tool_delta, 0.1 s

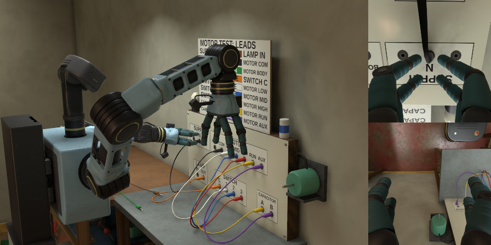R 90 307 1183, 0 100 0, -46 0 89, 112, tips 19 -66 131, 19 66 131, -19 66 131, -19 -66 131. L 20 457 1892, 87 21 45, -46 0 89, 23, tips 19 19 131, 19 -20 131, -19 -19 131, -19 19 131. Base. Camera 691, -1 20 98, 100 3 0

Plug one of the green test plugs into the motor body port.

R499500500i500500500m500500500r500500500 L500500499500500500499t500500500i500500500m500500500
